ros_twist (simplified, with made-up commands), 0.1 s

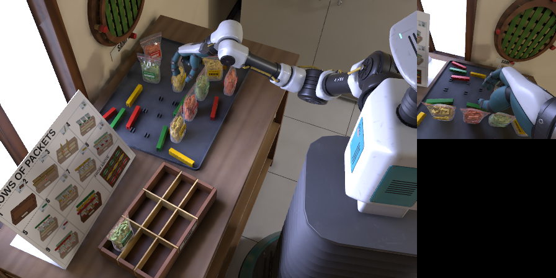R 556 -377 984, 23 31 -92, 89 -45 8, 30, tips 15 24 125, 23 69 125, 6 69 125, -10 40 67, -22 39 60. Base. Camera 317 607 2044, 9 -57 -82, -99 -16 0

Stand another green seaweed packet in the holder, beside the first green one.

twist: {linear: {x: 0.000, y: 0.000, z: 0.000}, angular: {x: 0.00, y: 0.00, z: 0.00}}
gripper: {position: 0.030}
thumb: {thumb_x: 0.000, thumb_y: 0.000, thumb_z: 0.000}
index: {index_x: 0.000, index_y: 0.000, index_z: 0.000}
middle: {middle_x: 0.000, middle_y: 0.000, middle_z: 0.000}
ring: {ring_x: 0.000, ring_y: 0.000, ring_z: 0.000}
little: {little_x: 0.000, little_y: 0.000, little_z: 0.000}
cmd_vel: {linear: {x: 0.001, y: -0.003}, angular: {z: -0.01}}
